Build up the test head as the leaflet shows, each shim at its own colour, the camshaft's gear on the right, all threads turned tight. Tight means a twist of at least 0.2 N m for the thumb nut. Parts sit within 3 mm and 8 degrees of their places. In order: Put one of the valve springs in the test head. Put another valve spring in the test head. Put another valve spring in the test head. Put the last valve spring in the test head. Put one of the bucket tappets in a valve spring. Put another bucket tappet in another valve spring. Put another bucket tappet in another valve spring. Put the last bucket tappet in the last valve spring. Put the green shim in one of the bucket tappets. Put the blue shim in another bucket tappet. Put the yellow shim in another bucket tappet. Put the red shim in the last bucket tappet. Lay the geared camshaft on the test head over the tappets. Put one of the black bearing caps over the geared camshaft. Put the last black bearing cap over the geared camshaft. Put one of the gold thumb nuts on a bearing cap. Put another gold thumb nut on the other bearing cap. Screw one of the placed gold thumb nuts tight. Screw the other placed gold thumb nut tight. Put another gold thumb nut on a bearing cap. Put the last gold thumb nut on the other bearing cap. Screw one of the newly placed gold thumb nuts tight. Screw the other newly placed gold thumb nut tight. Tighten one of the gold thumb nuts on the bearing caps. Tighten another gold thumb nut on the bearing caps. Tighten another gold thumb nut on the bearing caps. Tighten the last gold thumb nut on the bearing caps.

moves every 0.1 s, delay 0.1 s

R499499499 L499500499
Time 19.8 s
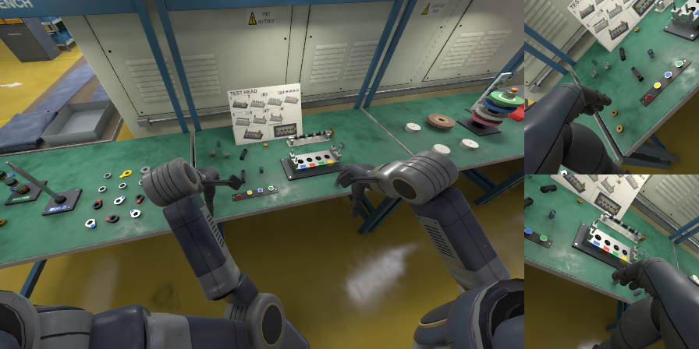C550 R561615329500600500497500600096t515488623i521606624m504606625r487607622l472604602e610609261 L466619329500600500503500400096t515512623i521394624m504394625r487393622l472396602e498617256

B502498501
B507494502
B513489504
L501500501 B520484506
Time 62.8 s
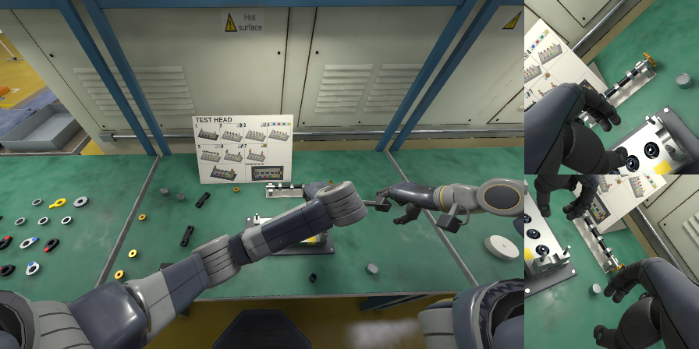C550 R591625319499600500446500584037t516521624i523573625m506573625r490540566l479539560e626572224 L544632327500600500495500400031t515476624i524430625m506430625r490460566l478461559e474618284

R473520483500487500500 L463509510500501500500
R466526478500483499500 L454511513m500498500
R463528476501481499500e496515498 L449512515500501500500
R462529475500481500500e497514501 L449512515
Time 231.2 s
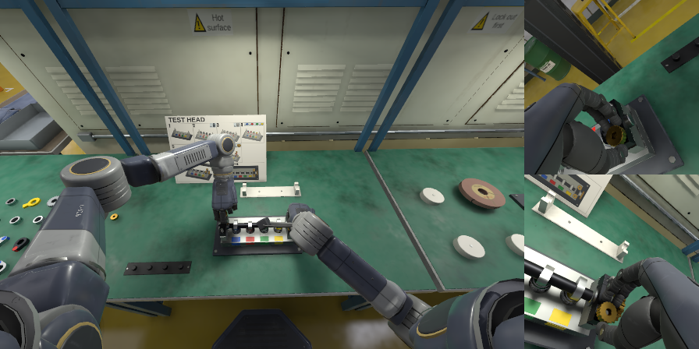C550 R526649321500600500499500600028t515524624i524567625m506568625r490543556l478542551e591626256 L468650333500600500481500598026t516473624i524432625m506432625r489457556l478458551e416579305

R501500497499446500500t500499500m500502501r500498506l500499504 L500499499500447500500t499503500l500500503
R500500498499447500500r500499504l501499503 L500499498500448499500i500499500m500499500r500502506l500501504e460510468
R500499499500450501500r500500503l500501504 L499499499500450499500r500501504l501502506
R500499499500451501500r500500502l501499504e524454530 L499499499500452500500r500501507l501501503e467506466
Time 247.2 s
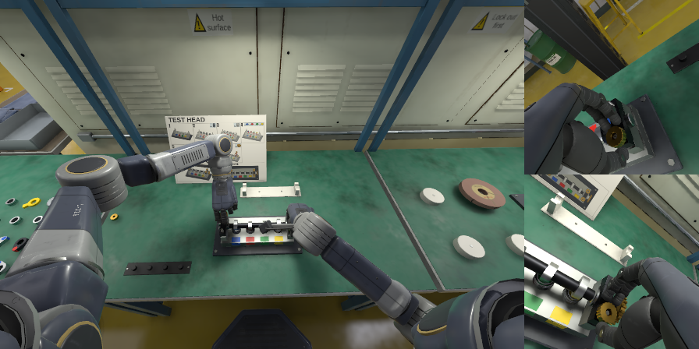C550 R526650321500600500487500599029t515524624i523568625m506568625r490542557l478541552e593626256 L468650333500600500470500595030t516476624i524431625m506431625r490460559l478461554e416578305

R501500497499447500500 L500500499500447500500t499501500i500499500e459509472
R500500498500448501500t500500501i500501500r500497504l500500502e545452518 L499499499500449500500r500501503l500500503
R500499499500450501500r500497504 L499499499500451500500r500500502
R500498499500451501500l501498504e522455531 L500499499500452500500r500500502l500500502e466504465
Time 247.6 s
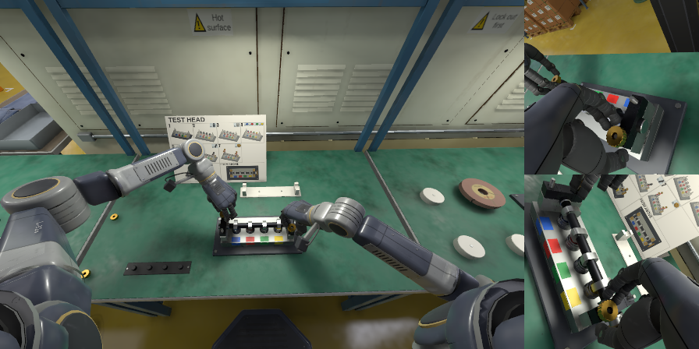C550 R526650320501600500421501562031t515524624i523570625m506570625r490539562l478540555e612605264 L468650333499600500412499547032t515477624i524430625m507430625r490460564l478461558e399582292

R501498501500452501500r500500502 L500499499501452499500r500500502
R500499501500453501500l501499503 L500500499501453499500r500500502e474493470
R499498500500459501500r500501502 L500500498500459499500e481482481
R499498499500466501500 L500499499500466500500
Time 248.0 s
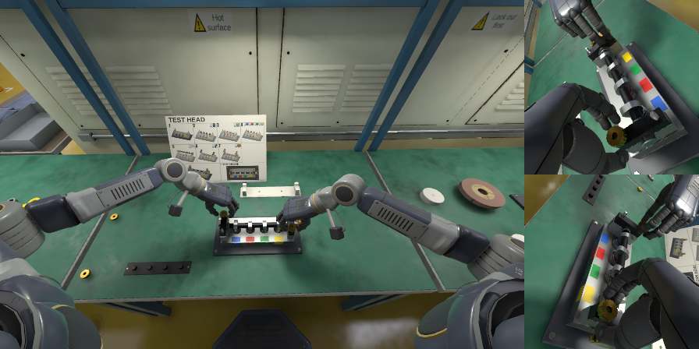C550 R526650321501600500400501506031t515524625i523570625m506570625r490539564l479539559e614595275 L468650333500600500401500488032t515477624i524430625m507430625r490460566l478461559e389581281

R500499499500470501500 L500499499500469500500e494473499
R500500499500471500500r500501501 L501499499500470500500e497475502
R500500499500471500500 L501499498500472500500e498494498
R500499499500472500500 L501499498500473499500e497518490
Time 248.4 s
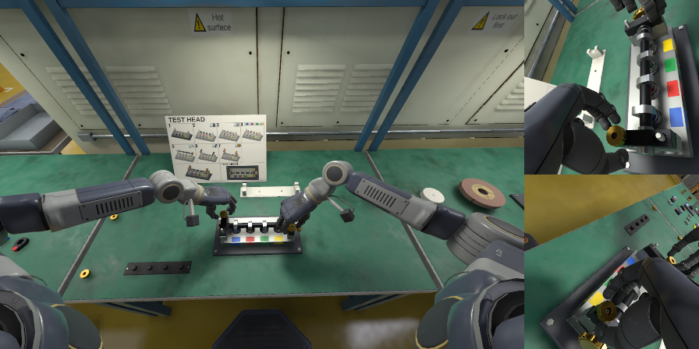C550 R526650321500600500410500456031t515524625i523570625m506570625r490540566l479539559e607593287 L468650333499600500419499441032t515477624i524430625m507430625r490460566l478461559e385570279

R500499499500474500500 L500500499500473499500
R500500499500472500500 L500499500500471500500
R500500499500463500500 L500500500500463501500
R500500499501454499500e466486533 L500499501501454501500
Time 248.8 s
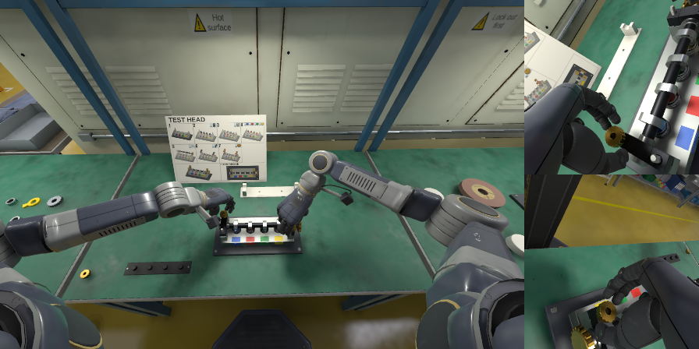C550 R526650321500600500440500420031t515524625i523570625m506570625r490540566l479539559e598590297 L468650332500600499453499412032t515477624i524430625m507430625r490460566l478461559e387587273

R500500499501449500500 L500499501501447501500
R500500499500449500500t500504500i500497500m500497500e462485528 L500499500501447500500t500497500i500503500m500503500e540546516
R500500499500466500500t500506500i500495500m500495500 L500500499500465500500t500495500i500504500m500504500
R500499499500486500500i500495500m500495500 L500500499500486501500i500504500m500504500
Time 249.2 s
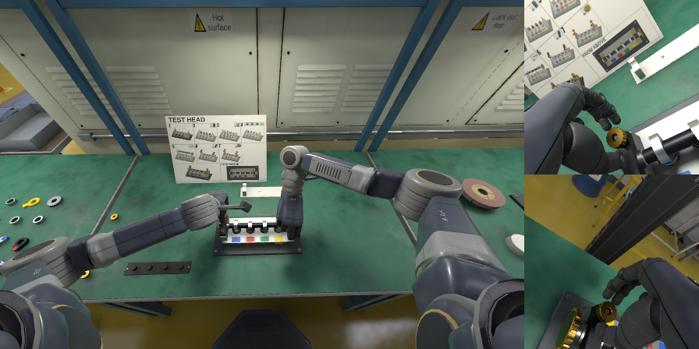C550 R526650321500600500502500400025t515527625i523567625m506567625r490540566l479539559e584584308 L468650333501600500519500402027t515474624i524432625m507432625r490460566l478461559e400605276

Rt500503499i500499499m500499499 Lt500496500i500504500m500504500
R501499499500504499500t501513496i499495498m500495498r500500498l500501499 L500500499500503501500t501492498i499503499m500502499r500500499
R501500499500522499500t502523492i499491497m499491496r500500497l501500497 L500500499500522501500t502479493i499508497m499508496r500500497l501500498
R500500498500542500500t504532486i498486495m499486494r500500497l501500497e530511480 L500500499500543500500t503470488i498513495m499512494e466466486
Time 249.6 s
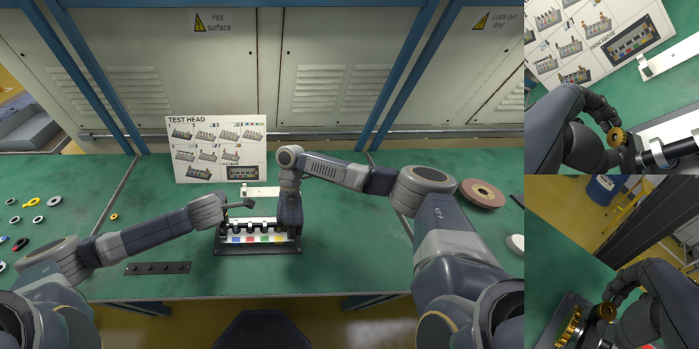C550 R526650321501600500492500400020t514530624i523564624m506564624r490540564l479539558e586586307 L468650333500600500509500400020t516471624i523436624m506436624r490460565l479461559e397604275

R500499498500551501500t505534485i498485495m499485493r500500497l501500497 L500499499500552500500t503468486i498514495m499513494r500500497l501499497
R500499498500552501500i498485495r500500497e538513467 L500499499500552500500t503466485i498515495m500514495r500500497e472442500
R500499498500545501500t505532486m500486494r500500497l500500498 L500499499500544499500t503468486r500500497l500500498
R500499498500535500500t505529488i498486496m500487495r500500497l500500498 L500499500500534499500t502470487i498514495m500513495r500500497l500500498
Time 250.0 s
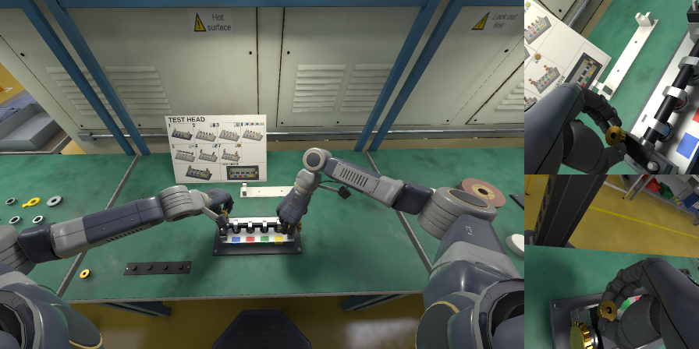C550 R526650321500600500428500431018t514531624i523564624m506563624r490540561l479539555e601591294 L468650332499600499441499419018t516469624i524436624m506436624r490460561l479460556e385581274

R499499498500529500500t504526490i498488497m500489496l500500498 L500499499500528499500t502473489i498513496m500512495r500500497l500500498
R499499498500527501500t504523492i499490497m500491496r500501497l500501498e517505478 L500499500501526499500t501477491i498510497m500509496l500499498
R499499498501528501500t503519494i499492498m500493498 L500499500501527500500t500482494i498508498m500507497r500499498l500499498
R499499498501529500500t502516495i499494498m500495498l500501499 L500499500500529500500t500484495i498507498l500499498e503520500
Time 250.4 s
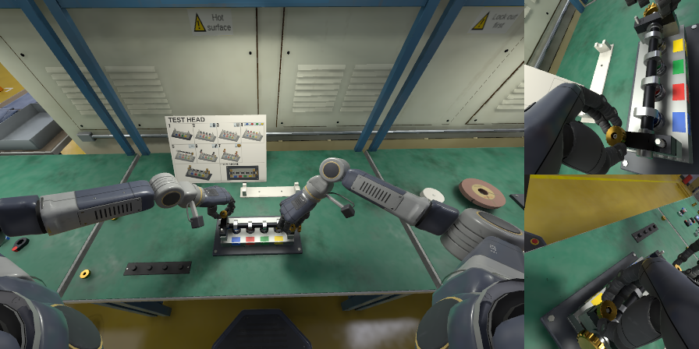C550 R526650321500600500406500466019t514530624i524564625m506563624r490541557l479540552e608593285 L467650333499600500414499450018t516469624i524436625m506436624r490460558l478459553e386569279

R499499499500529500500t502513496i499495498m500496498r499501499l500501499 L500499500500530500500t499485495m499506498l500499498e506542496
R499499499500530500500t502511497i499496499m500496498 L500499499500531499500t499486495i499507498m500505498r499499499
R500500498500537500500t503514496i499495499m500495498r500501499l500501499e508514470 L500499499500537499500t499483494i499508497m500506497
R500500498500544500500t503521493i499491497m500492497r500502499e503524464 L500499499500544500500t499481493i499509497m500508497r500499499
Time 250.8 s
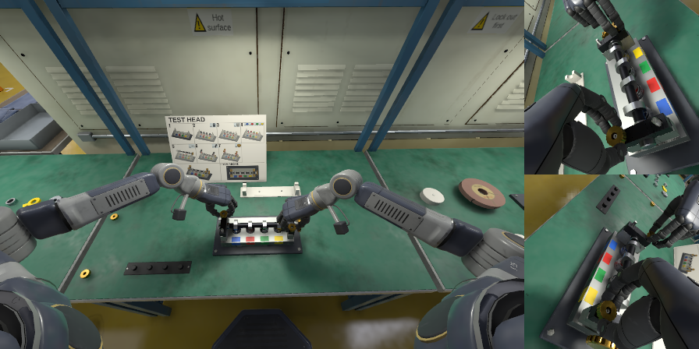C550 R526650321501600500401501514020t514530624i524564625m506564624r490542556l478541551e614597274 L468650333500600500400500496019t516470623i523435625m506436624r490459557l478458551e390582281

R500500499501547500500t504522493m500491497 L501499499500548500500t499478492i498511496m500510496r500498499
R500500499501548500500t504523492i498490497m500490496 L501499499500549501500t500474490i498513496m500511496
R499500499500549500500e475543473 L500499499499549501500t500473489m499512495e538496537
R499500500500551500500 L500499499499551501500t500472489i498515495m499513495
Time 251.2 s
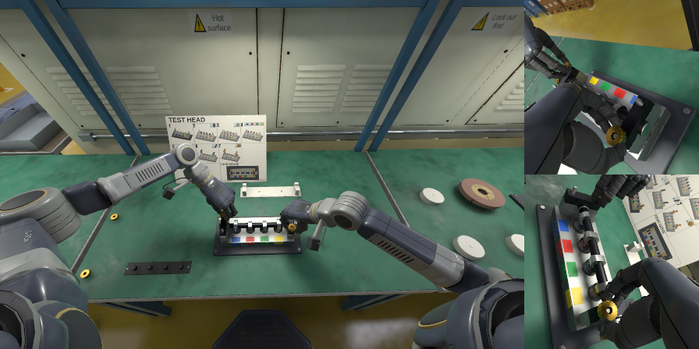C550 R526650321500600499434500575019t514530624i523563624m506564624r490543556l478542551e609611260 L468650333500600500422500562018t515469623i523436625m506436624r490457556l478458551e402583295

R500499500501553499500 L500499499500553500500t500474490i498514496e544486535
R500499501501554499500 L500499498500555500500t500475491m500512496
R501499500501548499500t502515496i499494498m499494498 L500499499500549501500t500483495i499509498m500508498e539487523
R501499499500528499500t500504499i500499500m500499500 L500499499499528501500t500496499i500502499m500502499
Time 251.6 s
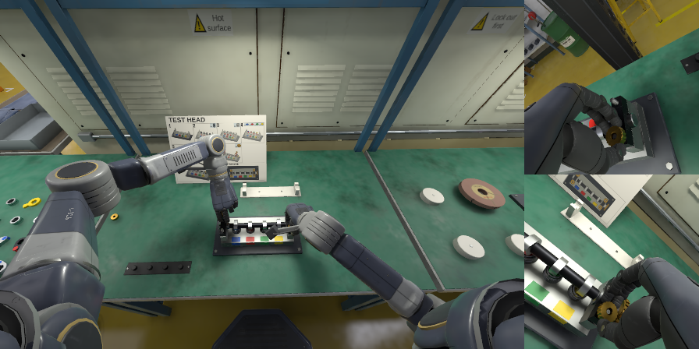C550 R526650321499600500504500600019t514529624i523563624m506564624r490543556l478542551e586629255 L468650333501600500487500599018t515469624i524436625m506436625r490457556l478458551e419577307

Rt500499500i500502500m500501500 Lt500501500i500499500m500499500
R501500499500502499500t500498500i500503500m501502500 Lt500502499i500498499m500498499
R501500499500494499500t501498500i500504500m500504500 L500499498500494501500t500503500i500497500m500497500
R501500499500473499500t500498500m500504500 L500499498500473501500t500503500i500497500
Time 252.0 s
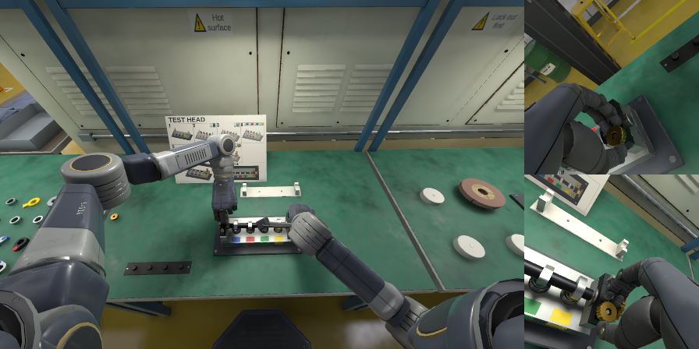C550 R526650321500600500509500600025t514526624i523566625m507566625r490543556l478542551e584630255 L468650333501600500491500600024t515472624i524433625m506434624r490457556l478458551e420577308

R501500499500454500500i500501500m500502500 L499500498500454501500m500498500e466508481
R501500498500447500500t500499500 L499500498500448500500t500503500m500498500r500500503l500500502
R500500497499447500500t500498500 L499499499500448500500r500501504l500501503e459508470
R500499498499449501500i500501500m500501500r500499502l500499501 L499499499500449500500i500499500m501498500r500502507l500501503
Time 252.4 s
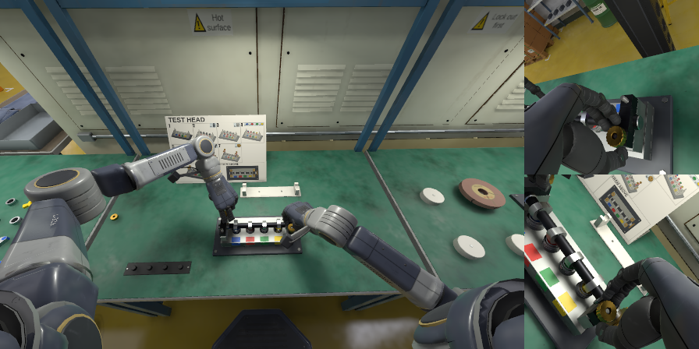C550 R526651320502600500440501580028t514524624i523567625m507568625r490543556l478542551e607614259 L468650333500600500427500569029t515475624i524431625m506431625r490457559l478459553e404581297

R500499500500451501500i500502500r500498506l501498505 L499500499500451500500r500501504l501502505e464504466
R500498500500452501500t501500500e515461532 L500500499501452500500r500499503
R500498500500452501500 L500499499501453500500t500501501m500500501r500500502l500500503
R499498500500456502500i500501501r500500502l500500502 L500498499500457499500l500500502e478492474
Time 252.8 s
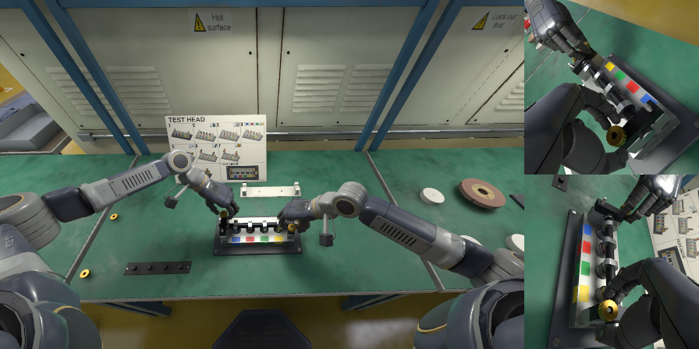C550 R526650320502600500402502521031t515523624i523569625m507569625r490541561l479540556e614597273 L468650333499600500400499503031t515476624i524430625m506430625r490458564l478460558e390581283

R499498500500463501500m500501501r500500502 L500499499500463499500e486481487
R500499499500468501500r500500502l500500502 L500500499500468500500r500501501
R500500499500470500500r500500502 L500500499500470500500e496470502
R500500499500471500500l500500502 L501499498500471500500r500501501e499482502
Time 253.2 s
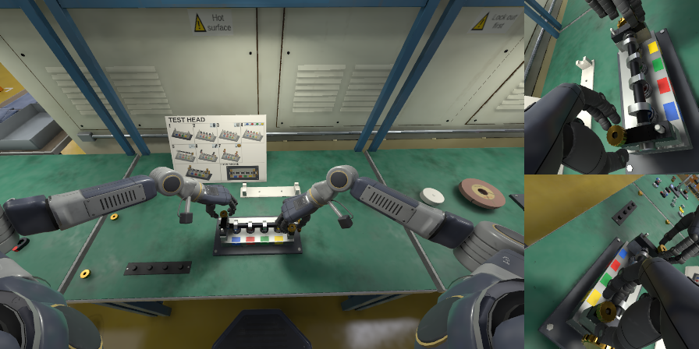C550 R526650321500600500403500476032t515524624i524570626m507570626r490541564l478540557e611595281 L468650333499600500409499459032t515477625i524430625m506430626r490459565l478460559e386574279

R500499499500472500500r500499501 L501499498500473499500e497508493
R500500499500473500500r500499501 L501500498500473499500r500500501
R500500499500473500500r500499501 L500499499500472500500
R500500499500467500500l501499501e477490527 L500499500501466501500
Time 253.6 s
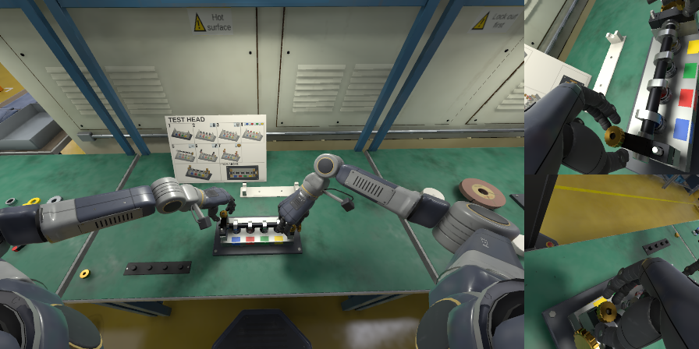C550 R526650321500600500425500434032t515524624i524570626m507570626r490540565l478540559e602592293 L468650332500600499437499423032t515477625i524430625m506430626r490460566l478460559e385578275

R500500499500458500500r500500501 L500500501501457501500
R500500500501451500500e462485534 L500499501501450500500
R500500499500447500500 L500499501500446500500
R500499499500457500500t500505500i500494500m500494500 L500499499500456501500t500494500i500504501m500506500
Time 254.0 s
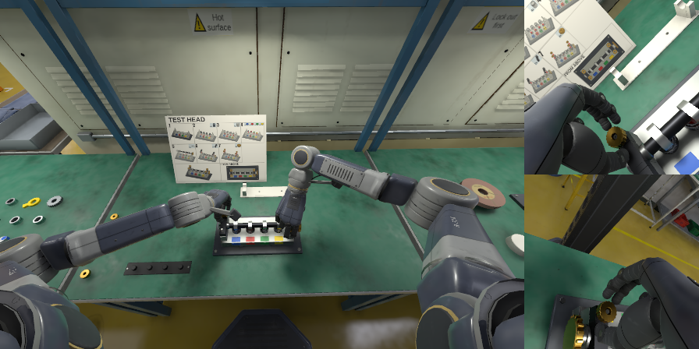C550 R526650321500600500486500401032t515524624i524570626m507570626r490540566l479539560e587586306 L468650333501600500502500400032t515477625i524430625m506430626r490460566l478460559e395601274

R500499499500479500500 L500500498500477501500
Rt500505500i500495500m500494500 Lt500494500i500505500m500505500
Rt500506499i500496499m499496499 L500500499500500501500t500496499i499502499m500502499
R501500499501513500500t502519494i499490497m499492496r500500497l500500498e508500496 L500500500500514501500t501489497i499504499m500504498r500500497l501500498e488488498
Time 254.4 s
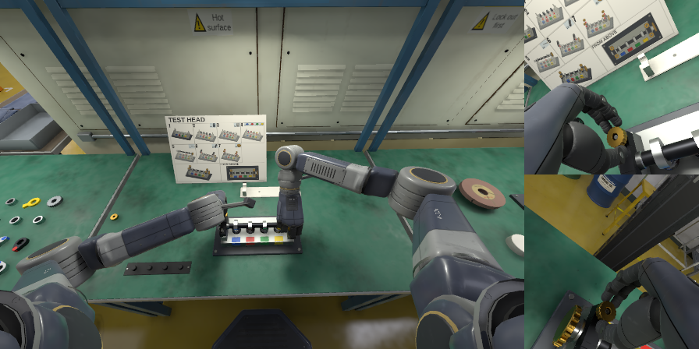C550 R526650321500600500504500400022t515527625i524564626m506564626r490540566l479539560e583585308 L468650333500600500522500402022t515472625i524435625m506435626r490460566l478460559e400606276

R501500499501535500500t503529489i498486495m499488494l501500497 L500500500500535501500i499504499
R501500499500549500500t503523492i498489496m500491496r500500497e535512475 L500500499500549500500t501487496i500505499m500505498r500500497l501500497e463457487
R500499498499552500500t504521493r500500497l501501497 L501500498500553500500t500484495i499506498m500505498r500500497
R500499498500547500500t504518494i498491497m500492497r500500497 L500500498500548499500t500482494i499507497m500507497r500500497l500500498
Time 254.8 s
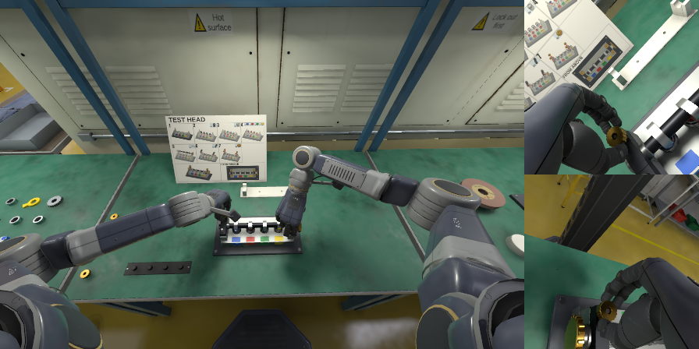C550 R526650321501600500445501416018t514529624i524563625m506563625r490540562l479539557e596589299 L468650333499600500460499408019t516470624i524436625m506436625r490460562l479460556e388590273

R500499499500538501500t504516495i499492498m500493498r500500497l500500498e526510472 L500499499500538499500r500500497l500500498
R500499499500531501500t503514496i499493498m500494498r500500497l500500498 L500499499500529499500t500481493i499509497m499509496r500500497l500499498
R500499498500527501500t502513496m500495498l500500498 L500499499500526499500t501478492i499511497m499511495l500499498
R500499498500526500500t502511497i499493498r500501497l500501498 L500499500500526500500t501477491r500499497l500499498
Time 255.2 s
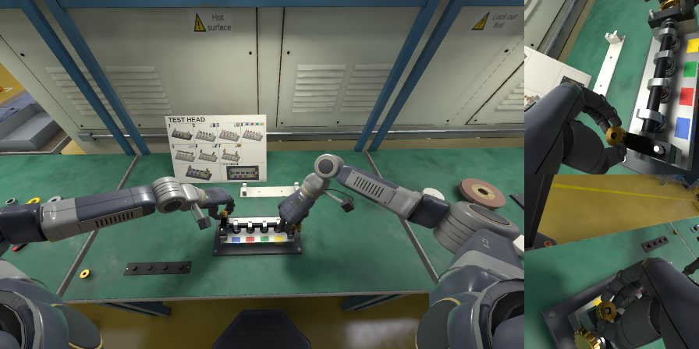C550 R526650321500600500412500452019t514529624i524563625m506563625r490540559l479539554e606593288 L468650332500600500422499438018t516469624i524435625m506436624r490460559l479459553e385570278

R500499499500527500500t502511498i499494499m500496499l500501498e515503479 L500499500500527500500t501476491i498512496m500512495l500499498e503508504
R500499499501529500500t503510498 L501499500500529500500t500477491m500511496e503534496
R500499499501529500500r499501499l500501499 L501499499500530499500t499478492i498511497m500510496r499499499l500499499e506541496
R500500498500532500500t503508498i499495499m500497499 L500499499500532499500t499479492i498510497m500509496
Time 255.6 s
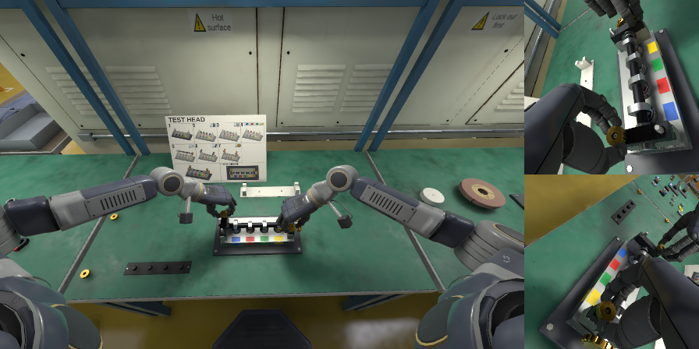C550 R526650321501600500401501488020t514529624i524563626m506563625r490541557l479541552e611594281 L468650333499600500405499470018t517469624i524436625m506437624r490459557l478459551e386575279

R501501498500539500500t502506499i499497499m500498499r500502500e505520468 L501499499500539500500t499480493m500508497r500498499
R501501498500545500500t502505499m500499499r500501501l500500501e499529464 L501499499500546500500t498482494i499509497
R500500498500547500500t502504499i499498499r500500502l501499502 L501499499500549500500t498483494m500508497
R500500499500548500500r500499503l501499503 L501499499499549500500
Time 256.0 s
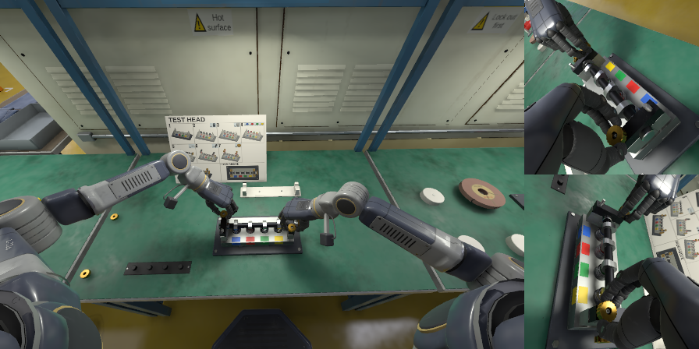C550 R526650321500600500415500553021t515528624i524563626m507564625r490542558l478541552e613604265 L468650333500600501407500538018t516469624i524435625m506436625r490457556l478458551e396583289

R500500499500549500500t502506499i499497499m500497499e469546474 L500499498499550500500t498484495i498508498m500508497e539494536
R501500500500552500500t502510498i499495499m500495499r499500500l500501500 L500499498500552501500t498483495e541487535
R501500500500554499500t502514496i499493498m499493498r500501498l500501498 L500499498500554501500i498509498e544486532
R501499500500555499500i499494498 L500499498500555501500t499484495i499508498e545487528
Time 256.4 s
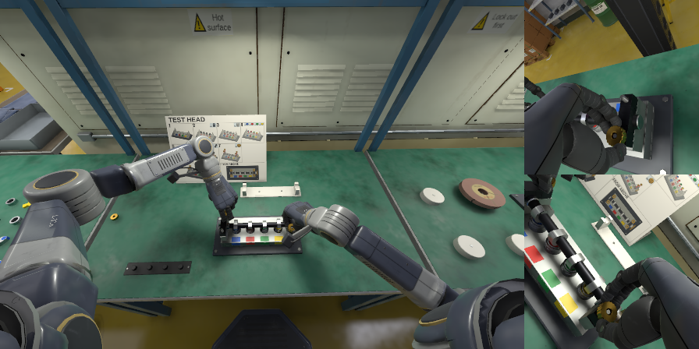C550 R526650321499600500475500597019t516529624i524562625m506563625r490542559l478541553e596624255 L468650333501600501459500591019t515470624i523435625m506436625r490457556l478458551e413579304

R501500499500541499500t501506498i499498499m500498499r500500499l501500500 L500499499499541501500t499492498i500504499m500504499
R501500498500519499500t499500500i500501500m501501500r500499501l500500501 L500499499499518501500t500500499i500499500m500499500
Rt500498500i500503500m501503500 Lt500502500i500498500m500499500
Rt500497500i500503500m500503500r500500501l500499501 L499499498t500503500i500498500m500498500
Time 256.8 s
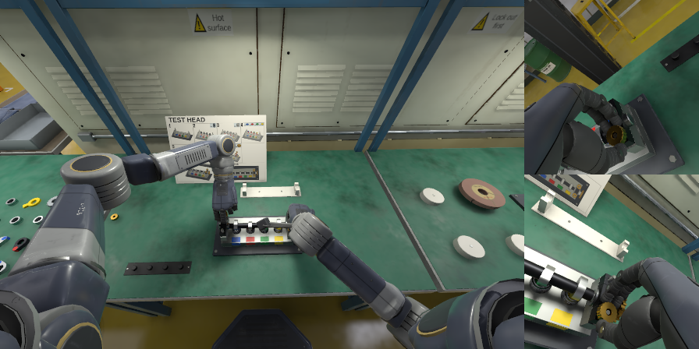C550 R526650321499600500512500599022t515527624i524563625m507565625r490542559l478541553e583631254 L468650333501600500494500600021t516470624i524434625m506435625r490457556l478458551e421577308

Rt500496500i500504500m500504500r500500501 Lt500504500i500497499m500497499
Ri500505500m500504500r500500502l501499502 Li500497500
Rm500503500r500499504l501499503 Lt500503500i500499500m500497500r500501502l500501501
Rr500499505l501499503 Lr500502504l500502503
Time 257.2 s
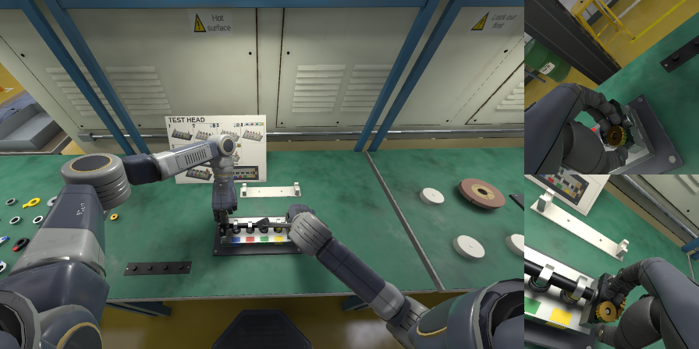C550 R526650321500600500512500599030t515524624i524569625m507569625r490541561l479540555e583631254 L468650333500600500494500600028t515474624i524430625m506432624r490457556l478458551e421577308

R500500499500495499500r500499503l500499502 L500500498500495500500t500502500i499500500r500501503l501502506
R500500500500475499500r500500502l500500502 L500500498500475500500i500499500r500501506l500500504e483503492
R501500499500455500500r500500502 L500500499500456500500l500500502
R501500498500447501500l500500502 L499499499500448500500r500501505l500500502e460509475
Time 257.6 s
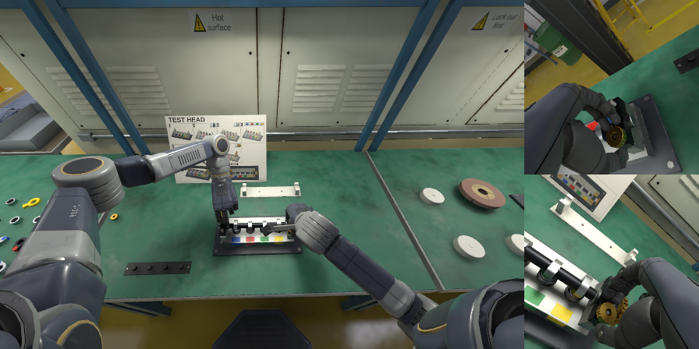C550 R526650321501600500477500597032t515523624i524570625m507570625r490540565l479539558e595624256 L468650333500600500460500592031t515476624i524430625m506430625r490459563l478460556e414579304

R500499497500447501500 L500499499500447500500r500500502
R500499498500449501500 L500499499500449500500r500500502e461508467
R500499499500451501500e529452531 L499499499500452500500l500500501e465504466
R500498500500452501500 L499499499500453500500
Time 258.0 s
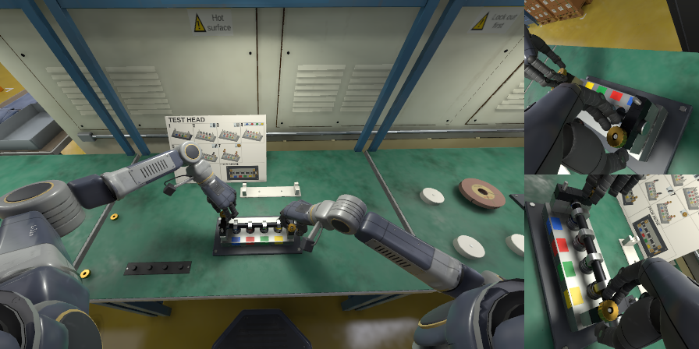C550 R526651320501600500416501554032t515523624i524570625m507570625r490540566l478539560e613603265 L468650333499600500408499539031t515477624i524430625m506430625r490460566l478460558e397581290

R500498501500452501500e502473533 L500499499501452500500l501501502e472496468
R500498501500456501500 L500500498501456499500l501501501e477489474
R499498499500463501500 L500499499500463499500e485478487
R499498499500469501500 L500499499500468500500
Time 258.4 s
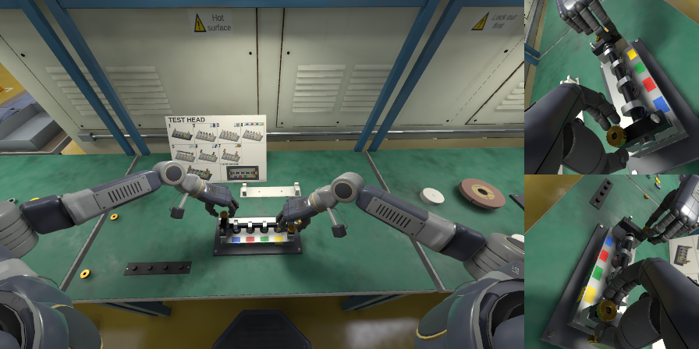C550 R526650321501600500400501499032t515523624i524570625m507570625r490540566l478539560e613596276 L468650333500600500402500482031t515477624i524430625m506430625r490460566l479461560e389579281

R500499499500471500500 L500499500500471500500
R501500499500472500500 L501500499500472500500e499480503
R500500499500473500500 L501500498500473500500e498500497
R500500499500473500500 L502499498500474499500e496522489
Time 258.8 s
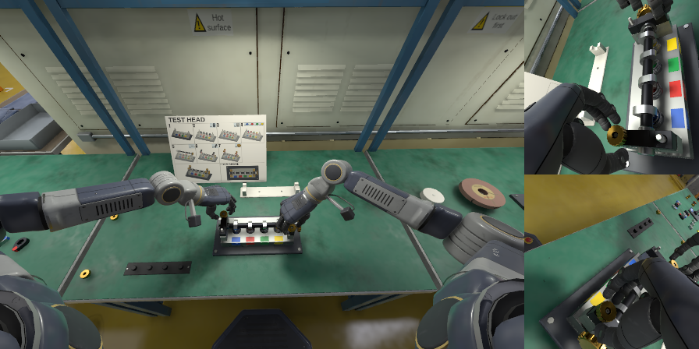C550 R526650321500600500412500453032t515523624i524570625m507570625r490540566l478539560e606593288 L468650332499600499421499439032t515477624i524430625m506430625r490460566l479461559e385570279

R500499499500474500500 L500499499500473499500
R500499499500469500500e479490526 L499500499500469500500
R500500499500459500500 L500500500500459501500
R500501499500451500500e463486534 L500499501501450501500
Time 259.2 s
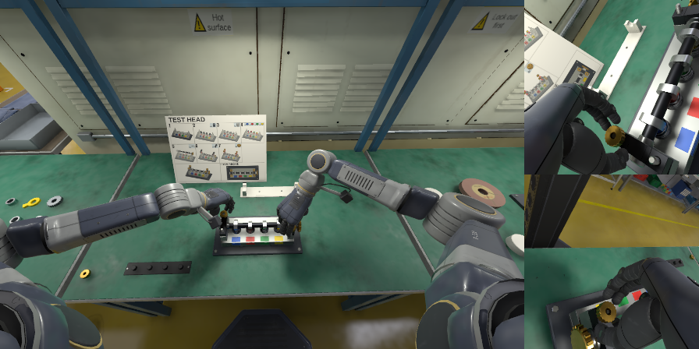C550 R526650321500600500445500416032t515523624i524570625m507570625r490540566l478539560e597590299 L468651332500600499459499409032t515477624i524430625m506430625r490460566l479461559e387588273

R500500499500447500500 L500498502501445501500
R500499499501454500500t500505500i500496500m500495500e465486525 L500499500501452501500t500497500i500504500m500504500e538539517
R500500499501474500500 L500500498500473501500
Rt500505500i500496500m500495500 Li500504500m500504500
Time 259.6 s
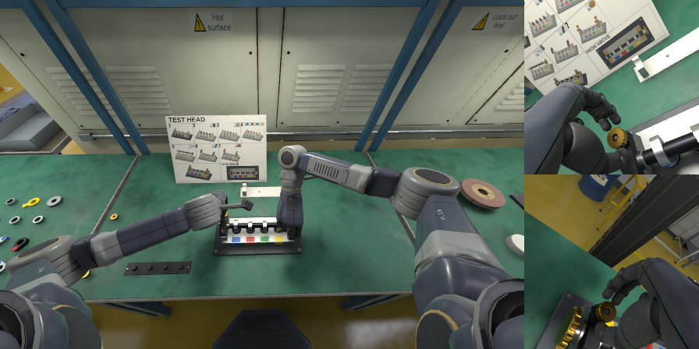C550 R526650320500600500504500400025t515527624i524567625m507566625r490540566l478539560e584584308 L468650333501600500521500402027t515475624i524433625m506433625r490460566l479461559e400605277

Ri500499500m500498500 Lt500497500i500504500m500504500
R500499499500510500500t501514496i499494498m499494497r500500498l501501498 L500500499500510501500
R500499499500531500500t503526490i498489496m499489494r500500497 L500501499500531500500t500497500
R500500499500547500500t504531488i498486496m499486494r500500497l501500497e533513477 L500500499500547500500t500490498i499504499m500504498r500500499e464460486
